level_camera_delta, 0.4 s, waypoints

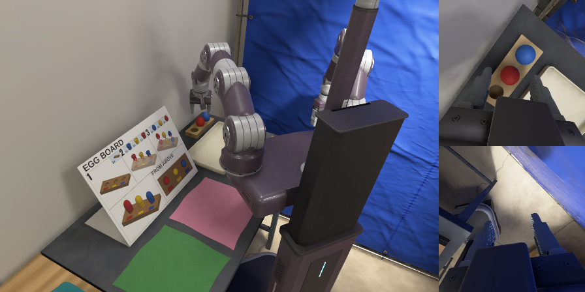R 529 794 1314, 0 100 -1, 91 1 41, 62. L -49 764 1315, 0 94 35, 100 0 -1, 65. Base. Camera 864, 3 59 81, 100 -5 0

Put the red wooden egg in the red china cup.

R500500500 L501544501500500500491 B500500500
